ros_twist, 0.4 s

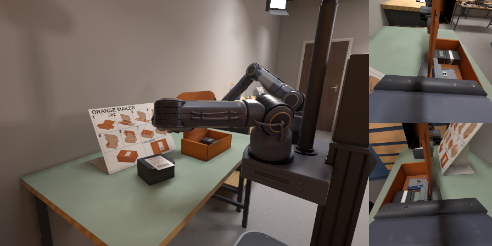R 533 -116 146, -3 94 -34, 100 3 0, 8. L 527 67 145, 2 -94 -34, -100 -2 0, 11. Base. Camera -134 883 415, 63 -75 -23, -76 -65 2

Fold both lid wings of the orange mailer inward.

right_twist: {linear: {x: 0.000, y: 0.000, z: 0.000}, angular: {x: 0.00, y: 0.00, z: 0.00}}
right_gripper: {position: 0.000}
left_twist: {linear: {x: 0.020, y: -0.001, z: -0.001}, angular: {x: 0.00, y: 0.00, z: 0.00}}
left_gripper: {position: 0.005}
cmd_vel: {linear: {x: 0.000, y: 0.000}, angular: {z: 0.000}}
